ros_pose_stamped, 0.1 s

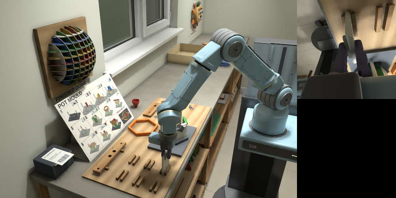R 442 -359 96, 0 0 -100, -1 -100 0, 14. Base. Camera 1232 -65 784, -80 -38 -45, -42 91 -2
pose: {position: {x: 0.4423, y: -0.3594, z: 0.0960}, orientation: {x: 1.000, y: -0.003, z: -0.001, w: 0.001}}
gripper: {position: 0.0138}
base: {forward: 0.0000, left: 0.0000, turn_left: 0.000}

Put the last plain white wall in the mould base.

pose: {position: {x: 0.4423, y: -0.3594, z: 0.1030}, orientation: {x: 1.000, y: -0.003, z: -0.001, w: 0.001}}
gripper: {position: 0.0000}
base: {forward: -0.0001, left: 0.0000, turn_left: 0.000}
